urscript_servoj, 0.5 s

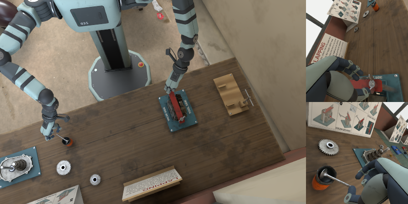R joints 102 33 56 92 63 29 19, 579 -258 83, 13 13 -98, 68 -73 0, 9, tips 15 23 91, 15 54 91, 5 36 60, -8 34 52. L joints 153 28 -27 119 -26 -11 -67, 440 325 180, 0 1 -100, -80 60 1, 25, tips 12 -20 104, 20 -59 105, 5 -58 105, -9 -34 55. Torso joints 804. Base. Camera 879 213 1335, -31 2 -95, 12 99 -2
servoj([1.7779, 0.5818, 0.9824, 1.6113, 1.1070, 0.5117, 0.3276]) # right
rq_move(226) # right
set_thumb([0.015, 0.023, 0.091]) # right
set_index([0.015, 0.054, 0.091]) # right
set_middle([0.005, 0.036, 0.060]) # right
set_ring([-0.008, 0.034, 0.052]) # right
servoj([2.6670, 0.4908, -0.4715, 2.0779, -0.4558, -0.1958, -1.1702]) # left
rq_move(175) # left
set_thumb([0.012, -0.020, 0.104]) # left
set_index([0.020, -0.059, 0.105]) # left
set_middle([0.005, -0.058, 0.105]) # left
set_ring([-0.009, -0.034, 0.055]) # left
set_torso([0.804])
set_base([0.000, 0.000, 0.0000])

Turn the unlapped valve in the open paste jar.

servoj([1.7737, 0.9465, 0.9131, 1.8821, 0.5906, 0.7171, 0.1152]) # right
set_thumb([0.015, 0.023, 0.090]) # right
set_index([0.015, 0.055, 0.091]) # right
set_middle([0.005, 0.036, 0.062]) # right
set_ring([-0.008, 0.034, 0.055]) # right
servoj([2.6651, 0.4904, -0.4699, 2.0760, -0.4552, -0.1958, -1.1688]) # left
set_base([0.000, 0.000, -0.0002])
